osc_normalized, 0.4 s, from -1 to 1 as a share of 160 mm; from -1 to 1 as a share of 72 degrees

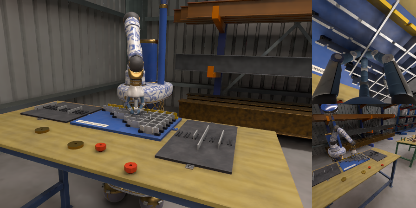R 466 212 901, -9 -6 -99, -1 100 -6, 11, tips 0 -17 146, 11 6 145, -9 6 144. Base. Camera 1424 710 1207, -90 -36 -23, -38 93 3

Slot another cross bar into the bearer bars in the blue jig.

[-0.004, -0.008, 0.106, 0.000, 0.000, 0.000, 0.67, 0.000, 0.008, -0.002, 0.020, 0.009, 0.005, -0.025, 0.010, 0.011, 0.000, 0.000, 0.000]
